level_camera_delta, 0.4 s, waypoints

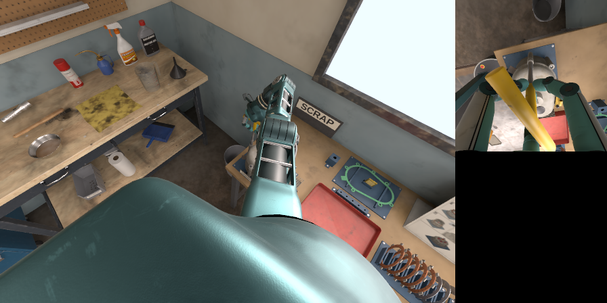R 121 662 518, 0 100 0, 100 0 2, 7, tips 0 -13 150, 10 6 149, -10 6 149. Base. Camera 900, 0 86 52, 100 0 0

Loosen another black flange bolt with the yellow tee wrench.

R500449500500500500520t500527481i468481470m532481470 B500500500
